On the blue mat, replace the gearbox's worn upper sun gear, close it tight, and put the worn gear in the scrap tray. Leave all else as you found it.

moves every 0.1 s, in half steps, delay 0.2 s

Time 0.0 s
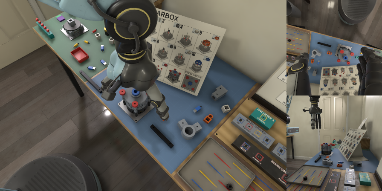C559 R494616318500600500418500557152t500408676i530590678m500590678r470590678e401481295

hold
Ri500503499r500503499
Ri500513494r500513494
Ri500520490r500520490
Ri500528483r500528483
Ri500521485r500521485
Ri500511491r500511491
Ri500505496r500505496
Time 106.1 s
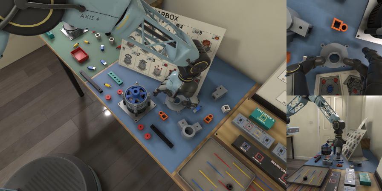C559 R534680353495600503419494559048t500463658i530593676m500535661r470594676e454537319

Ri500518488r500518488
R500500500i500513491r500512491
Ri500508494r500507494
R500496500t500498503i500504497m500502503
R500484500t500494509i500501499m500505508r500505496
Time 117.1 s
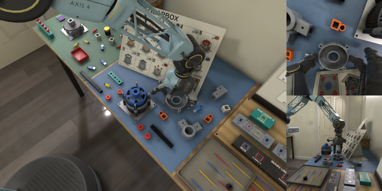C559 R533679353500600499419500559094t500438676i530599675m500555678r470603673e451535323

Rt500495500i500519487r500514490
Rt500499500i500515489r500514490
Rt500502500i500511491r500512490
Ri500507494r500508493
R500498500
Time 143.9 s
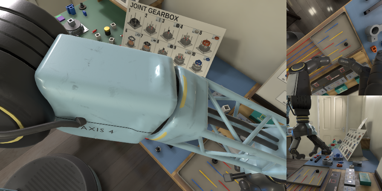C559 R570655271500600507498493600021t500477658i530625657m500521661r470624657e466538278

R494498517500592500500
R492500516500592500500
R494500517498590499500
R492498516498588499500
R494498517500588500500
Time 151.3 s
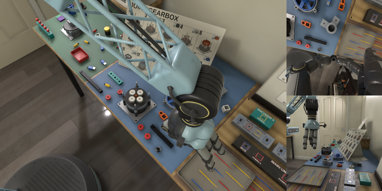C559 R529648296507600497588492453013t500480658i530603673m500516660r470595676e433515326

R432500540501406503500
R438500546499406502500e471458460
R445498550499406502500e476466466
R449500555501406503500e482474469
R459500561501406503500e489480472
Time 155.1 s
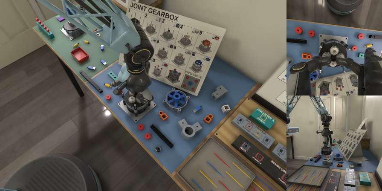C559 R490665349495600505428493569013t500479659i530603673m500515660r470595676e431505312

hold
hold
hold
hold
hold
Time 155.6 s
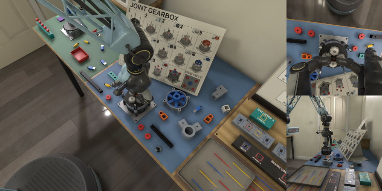C559 R490665349495600505428493569013t500479658i530603673m500515660r470595676e431505312

Ri500506496m500494497
Rt500502499i500502499m500497498
Rt500499500i500501500m500500501
Rm500501500
Ri500499500
Rt500498500i500499501m500502499
Rt500497500i500501500m500503500r500504498
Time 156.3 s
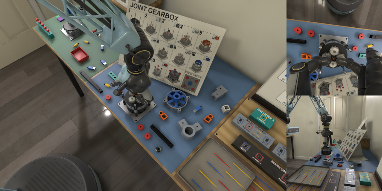C559 R490665350495600505428493569013t500479658i530604673m500516660r470595676e431505312

Rt500493500i500503498m500507500r500507497
Rt500489501i500511492m500509500r500518490
Rt500489501i500516488r500520488
Rr500518488
Ri500511492r500512491
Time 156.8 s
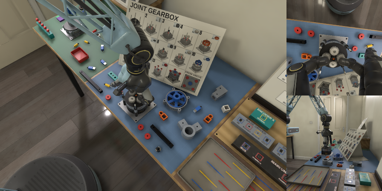C559 R490665350495600505428493569028t500472658i530606672m500523660r470607670e431505312

Rt500497500r500507494
Ri500505496r500504496
Rt500499500i500505496r500503498
Rt500501500i500505495
R500498500i500505495r500501499
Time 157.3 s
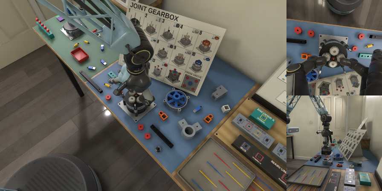C559 R490665349495600505428493569036t500466657i530619662m500526660r470623658e431505312

R500486500t500502501i500505496
R500470500t500503501
R498462499t500504500
R498466499t500503500
R500476500
hold
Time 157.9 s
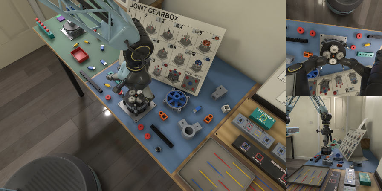C559 R490660349495600505428493569033t500469658i530624657m500526660r470624657e428502311

hold
hold
hold
R500496500m500501501
R502478501t500496500m500505501
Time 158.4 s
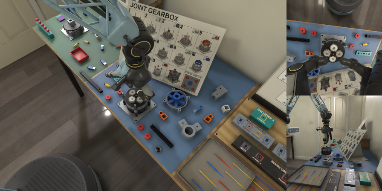C559 R490657349495600505428493569032t500471658i530625657m500526660r470624657e427501310

R512456500t500494500m500507501
R543440503499496497500m500506500
R582442509498492496500
R615462513497490498500
R631488514495490497500
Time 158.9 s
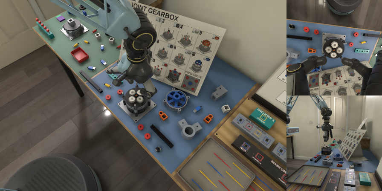C559 R492651349495600505428493569040t500467658i530625657m500531661r470624657e425498308

R630520511496490495500
R616546512496490495500e569582529
R586568510498492496500
R558580506499494494500
R532578501
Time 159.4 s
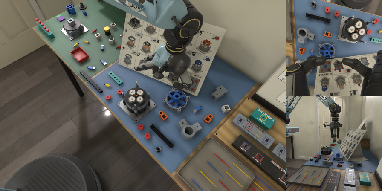C559 R521647352498600502422497562045t500465658i530625657m500533660r470624657e440513312

R516566501
R504552500
R501538498
R501518498
R500506500
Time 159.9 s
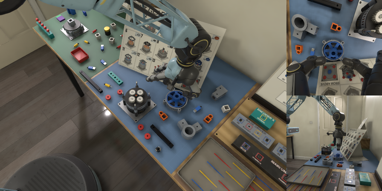C559 R533666353499600500419499559045t500465658i530625657m500533660r470624657e449527316

hold
hold
hold
R500514500
R500530500
R500540500
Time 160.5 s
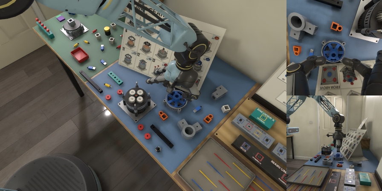C559 R533668353500600501419500559045t500465658i530625657m500533660r470624657e450528316

R500538500
R500530500
R500524500
hold
hold
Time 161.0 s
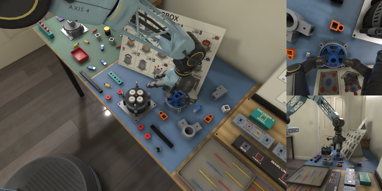C559 R533677353500600500419500559045t500465658i530625657m500533660r470624657e453533317

hold
hold
Rt500499500m500498500
Rt500503500m500494500
Rt500506500m500491500
Rt500510500m500489500
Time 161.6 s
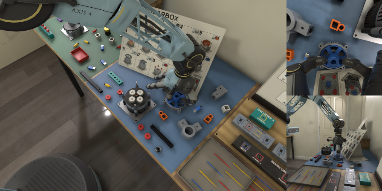C559 R533678353500600501419500559044t500465658i530625657m500532660r470624657e453534317

Rt500511500m500495500
Rt500503500m500495500
Rt500499498i500498502m500495497r500499501
Rt500501497i500494505m500489495r500495505
Rt500505496i500493506m500487493r500493506
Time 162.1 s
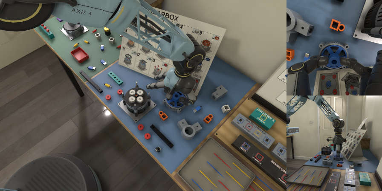C559 R533678353500600501419500559028t500473659i530625657m500525661r470624657e453534317

Ri500493506m500489495r500493506
Rt500508497i500492506m500488495r500492506
Ri500492506r500492506
Ri500492506r500492506
Ri500492505r500492505
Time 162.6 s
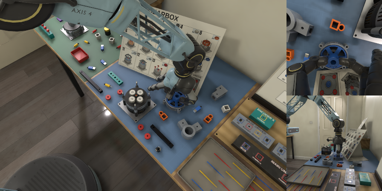C559 R533678353500600501419500559026t500472657i530616664m500521659r470617664e453534317

R500490500r500492505
R500482500
R500474500i500495503r500494504
R497474501i500494503
R497474501
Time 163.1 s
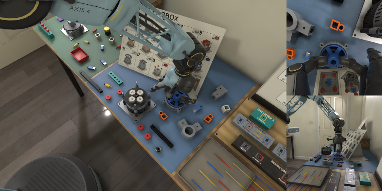C559 R533677353500600501419500559026t500472657i530605671m500521660r470605672e453533317

R500478500r500500499
R500486500i500497501r500502499
R500494500i500496501r500501499
Ri500496501r500498501
Ri500498501r500499500
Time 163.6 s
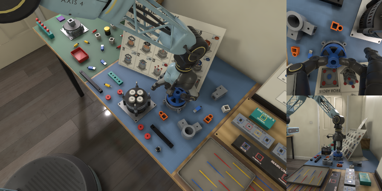C559 R533671353500600501419500559026t500472657i530598675m500521660r470602673e451530316

R500496500r500498501
R498476499e489488507
R496450500r500497501e477470502
R482416498498502499500e464446494
R463396495497506501500e447426486
R428398495499510502500r500497501e429410486
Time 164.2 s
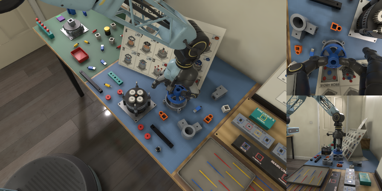C559 R533666354500600501419500559026t500472657i530595676m500521660r470599675e448527316

R394420492499516502500
R373454488499520502500
R368484488499520502500
R380510488499518502500
R399524491499514502500
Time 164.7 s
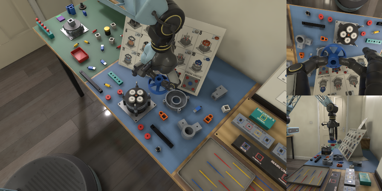C559 R509645351501600500428500569026t500472657i530595676m500521660r470595676e430504313

R433540493499510502500
R464550496
R488548500499502502500
R496536500
R500518500
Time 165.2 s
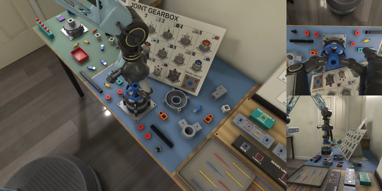C559 R490654350500600500435500576026t500472657i530595676m500521660r470595676e421498314

hold
R500500500
hold
hold
hold
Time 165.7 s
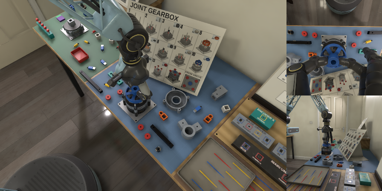C559 R490657350500600500435500576026t500472657i530595676m500521660r470595676e423500315

R500500500
R500504500
R500506500
R500508500
R500510500
R500510500
R500510500
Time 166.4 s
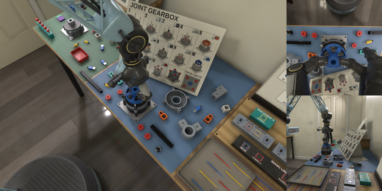C559 R490659350500600500435500576026t500472657i530595676m500521660r470595676e424501316

R500510500
R500510500
R500510500
R500506500
hold
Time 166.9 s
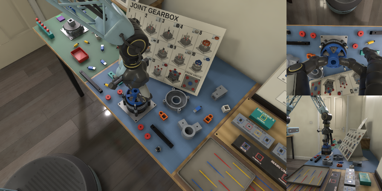C559 R490662350500600500435500576026t500472657i530595676m500521660r470595676e425503317

R500500500
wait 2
Rt500504499m500493498
Rt500501500m500499500
Rt500499500m500501500
hold
Rt500499500
Rt500499500m500501500
Rt500495500i500502499m500505500r500502499
Rt500491501i500515492m500511500r500515492
Ri500517491r500517491
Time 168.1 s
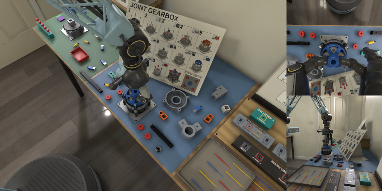C559 R490662350500600500435500576031t500470657i530595676m500524660r470595676e426503317

Rt500497500i500516490m500505500r500516490
Rt500501500i500516489r500515489
R500498500i500513490r500513490
Ri500509493
Rt500501500i500503497r500505496
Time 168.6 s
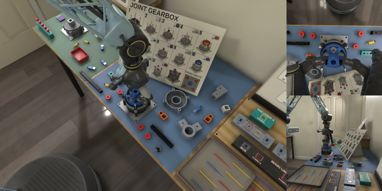C559 R490662350500600500435500576047t500463658i530615665m500533660r470614665e426503317

R500492500i500503497
R500478500e487490499
R500466500i500504496e481484497
R500462500
R501466498
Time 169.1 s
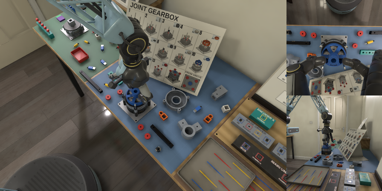C559 R490659350500600500435500576045t500464658i530621660m500533660r470624657e424502316

R501474498
R500482500
hold
hold
hold
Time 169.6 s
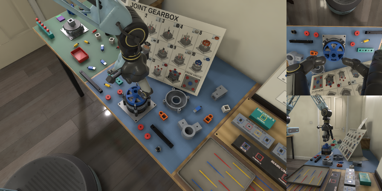C559 R490652350500600500435500576045t500465658i530622660m500533660r470624657e420498314

R504490500t500496505m500504505
R512480500500498500500t500492510m500508510
R529474502500496500500t500489514m500507512
R547476504500492500500t500489514m500508512
R567482507500490500500t500489509m500511509
R578490507500488500500t500489504m500512505
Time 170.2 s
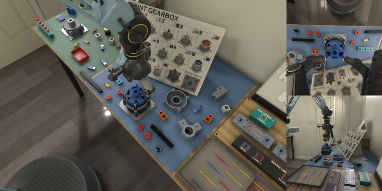C559 R492650350500600500434500575057t500459665i530622660m500539668r470624657e420498313

R587496508500488500500t500489500m500512501
R592500508500486500500t500489499m500511500
R590510507500486500500t500490499m500511500
R584522506501488498500
R571536507501490498500
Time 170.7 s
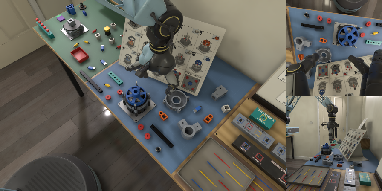C559 R513646352500600499426500567095t500439676i530622660m500558678r470624657e431506313

R558544506501492498500e545554512
R542550505501494498500e536548514
R528552504501496498500e530542509
R518550502501496498500e523534505
R509546501
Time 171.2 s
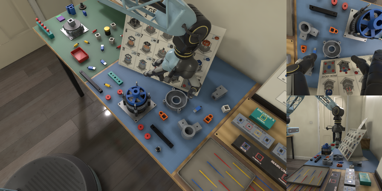C559 R530655353499600499420500560108t500433676i530622660m500565678r470624657e444520315

R506538502
R503532499
R503524499
R500518500
R500510500
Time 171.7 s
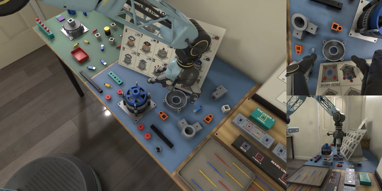C559 R533667353500600500419500559108t500433676i530622660m500565678r470624657e449528316

hold
hold
hold
hold
R498514499
R498528499
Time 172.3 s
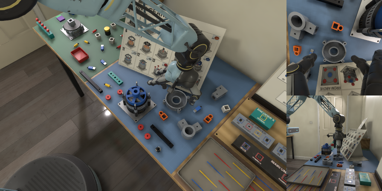C559 R534669353500600500419500559108t500433676i530622660m500565678r470624657e450529316

R498538499500498500500
R498536499
R498532499
R500524500
hold
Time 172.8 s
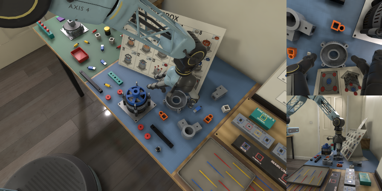C559 R533676353500600500419500558108t500433676i530622660m500565678r470624657e452533317

R500502500
hold
hold
Rt500509500i500503497m500497500
R498500499t500510500m500494500
Rm500490500
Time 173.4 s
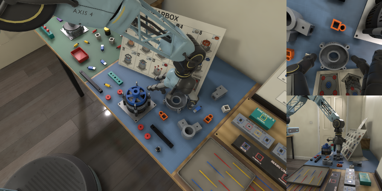C559 R533679353500600500419500558108t500433676i530622660m500565678r470624657e453534317

Rt500508500m500489500
Rm500495500
Rt500497501m500496500
Rt500503500i500500499m500486499r500494505
Rt500510500i500496503m500476498r500493506
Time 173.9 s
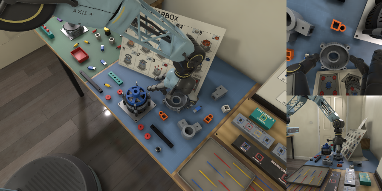C559 R533679353500600500419500558091t500442676i530621661m500557678r470624657e453534317

Rt500514500i500494505r500492506
Rt500519499i500495504m500475497r500492506
Rt500520499i500496503r500492506
Ri500496502r500492505
Ri500497502m500475497r500492505
